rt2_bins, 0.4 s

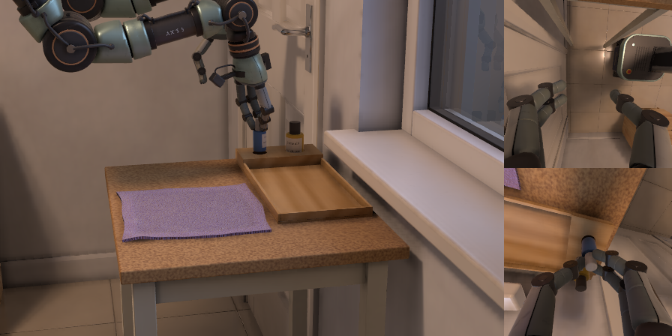R 616 -167 93, 22 11 -97, -30 95 4, 6, tips 0 -11 145, 12 14 146, -12 11 147. L 583 100 134, -6 -14 -99, -100 0 6, 64, tips 0 41 146, 12 -40 147, -12 -40 147. Base. Camera 265 -1769 510, 19 93 -30, 98 -20 0

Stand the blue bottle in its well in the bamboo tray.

0 128 128 111 128 128 128 255 128 128 128 128 128 128 128 128 128 128 128 128 128 128 128 125 128 128 128 128 128 128 128 128 128 128 128 128
